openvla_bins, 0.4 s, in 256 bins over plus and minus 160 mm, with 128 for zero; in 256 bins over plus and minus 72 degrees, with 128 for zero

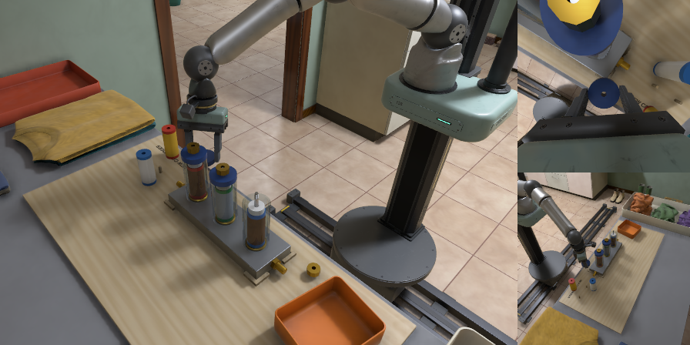R -134 -43 996, -4 87 49, -99 -11 12, 56. Base. Camera 688, 1 -78 -63

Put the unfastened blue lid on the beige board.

93 146 170 128 126 127 109 128 128 128
